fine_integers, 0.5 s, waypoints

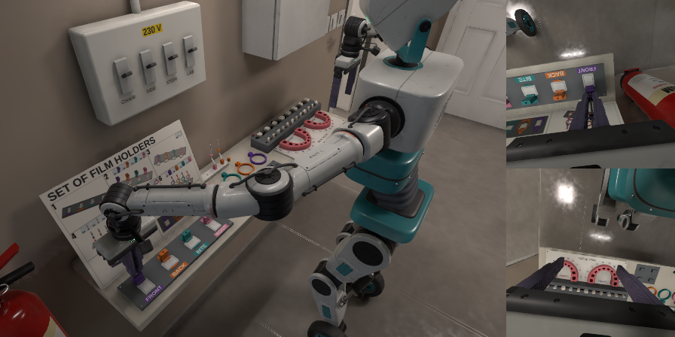R 290 -200 222, 0 0 -100, 0 100 0, 128. L 409 711 72, 14 1 -99, 1 100 1, 11. Base. Camera -111 930 795, 45 -63 -63, -81 -59 2
28968,-20007,22232,-6,31415,10,12800,40947,71127,7191,116,30030,107,1088,0,0,0

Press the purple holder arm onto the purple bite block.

28960,-20025,22242,-7,31417,8,12800,40970,71068,6242,124,30118,96,43,-22,0,-1
